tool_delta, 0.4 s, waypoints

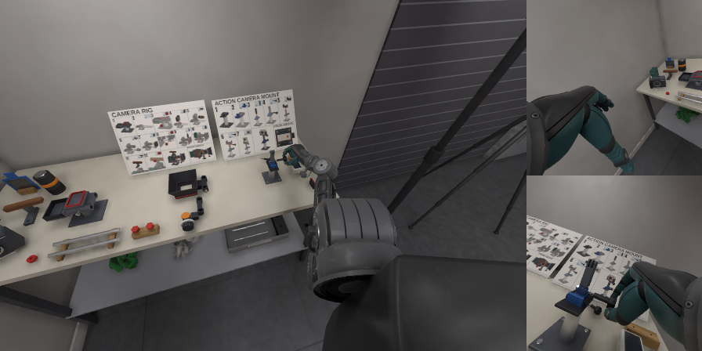R 102 616 699, -48 76 44, -24 -59 77, 10, tips 16 28 124, 16 61 125, 7 45 63, -10 43 55. L -476 295 -128, -12 98 16, 98 14 -12, 96, tips 15 12 123, 21 -106 124, 4 -106 125, -13 -107 122. Base. Head -86 46. Camera 1571, 0 72 69, 100 0 0

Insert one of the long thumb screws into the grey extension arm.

R507499499500495500490t502517495i503482493m500500500r500499501 L500500500 B500500500 E501500
